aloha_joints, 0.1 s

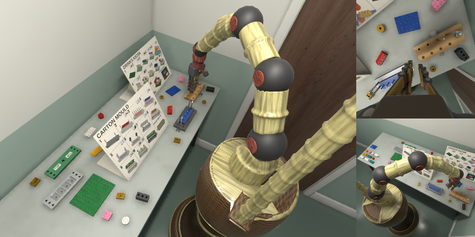R joints 38 31 33 75 0 42 -22, 534 -396 127, 0 1 -100, -28 -96 0, 17. Torso joints 303. Base. Camera 99 542 993, 31 -58 -75, -81 -58 11
[0.669, 0.537, 0.568, 1.312, 0.005, 0.728, -0.384, 0.13, 0.303, 0.000, 0.000, 0.000]

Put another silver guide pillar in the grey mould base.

[0.705, 0.636, 0.513, 1.196, -0.002, 0.791, -0.528, 0.13, 0.303, 0.000, 0.000, 0.000]
